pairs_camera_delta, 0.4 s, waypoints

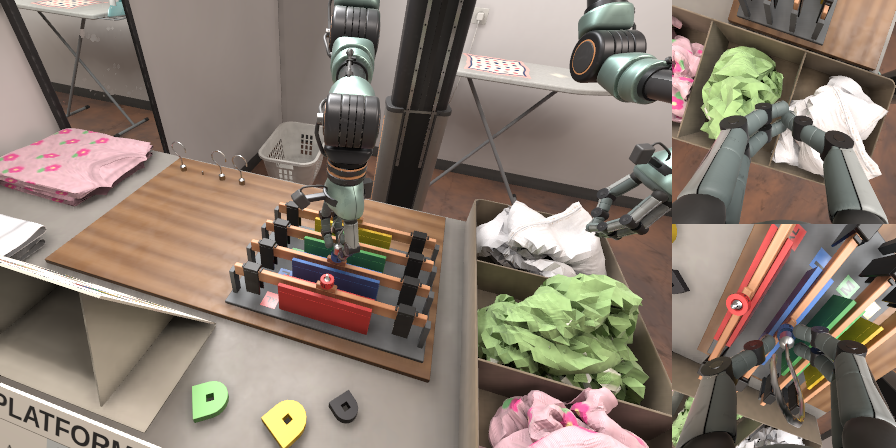R 5 39 626, -6 76 65, -38 -62 69, 19, tips 0 -18 145, 12 18 146, -12 19 146. L 437 3 584, -48 67 57, 3 -64 77, 0, tips 0 6 144, 12 -3 146, -12 -3 146. Base. Camera 1397, 6 -76 -64

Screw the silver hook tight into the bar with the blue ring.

R: position x=+1 y=-1 z=+1 rotation rx=+3.5 ry=-40.2 rz=-33.9 grip=-1 thumb thumb_x=+0 thumb_y=+0 thumb_z=+0 middle middle_x=+0 middle_y=-1 middle_z=+0 | L: position x=+0 y=+0 z=+0 rotation rx=+0.0 ry=+0.0 rz=+0.1 thumb thumb_x=+0 thumb_y=+0 thumb_z=+0 index index_x=+0 index_y=+1 index_z=+0 middle middle_x=+0 middle_y=+1 middle_z=+0 | base forward=+0 left=+0 turn_left=+0.0
